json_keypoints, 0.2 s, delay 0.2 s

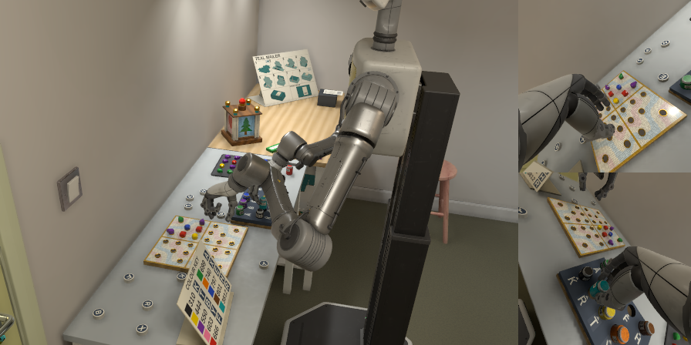R 387 -88 72, 0 0 -100, 87 50 0, 21, tips 15 31 134, 26 69 135, 6 67 135, -11 46 60. L 484 158 141, 1 -1 -100, -98 18 -1, 37, tips 14 -24 134, 26 -78 135, 7 -78 135, -11 -44 71. Base. Camera 159 1407 990, 14 -87 -47, -98 -19 4
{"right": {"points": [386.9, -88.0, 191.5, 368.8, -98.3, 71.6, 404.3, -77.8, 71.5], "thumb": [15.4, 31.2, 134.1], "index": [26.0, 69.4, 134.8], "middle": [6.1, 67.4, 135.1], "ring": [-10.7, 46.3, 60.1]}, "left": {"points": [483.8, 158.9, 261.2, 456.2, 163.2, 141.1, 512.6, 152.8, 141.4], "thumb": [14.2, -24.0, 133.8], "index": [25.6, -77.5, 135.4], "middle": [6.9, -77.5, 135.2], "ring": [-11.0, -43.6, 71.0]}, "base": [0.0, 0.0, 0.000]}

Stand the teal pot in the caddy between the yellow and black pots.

{"right": {"points": [386.6, -88.0, 172.0, 375.3, -94.4, 52.0, 397.7, -81.5, 52.0], "thumb": [15.4, 39.2, 132.1], "index": [25.0, 64.4, 133.8], "middle": [6.1, 64.4, 134.1], "ring": [-10.7, 45.8, 60.2]}, "left": {"points": [483.8, 158.5, 261.2, 456.2, 162.9, 141.0, 512.7, 152.6, 141.4], "thumb": [14.2, -23.6, 133.8], "index": [25.6, -77.7, 135.4], "middle": [6.9, -78.0, 135.2], "ring": [-11.0, -43.6, 71.1]}}
